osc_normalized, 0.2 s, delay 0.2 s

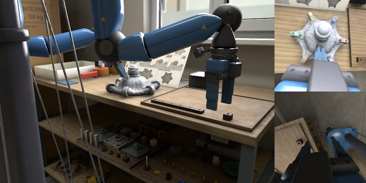R 159 -526 99, 0 0 -100, -93 37 0, 71. L 445 -52 98, 51 -22 -83, -40 -92 0, 1. Base. Camera -498 -594 296, 87 43 -25, 44 -90 -1

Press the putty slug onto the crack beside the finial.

[0.000, 0.000, 0.000, 0.000, 0.000, 0.000, -0.50, -0.005, 0.001, 0.011, 0.014, 0.026, 0.000, -0.07, -0.002, 0.001, 0.001]
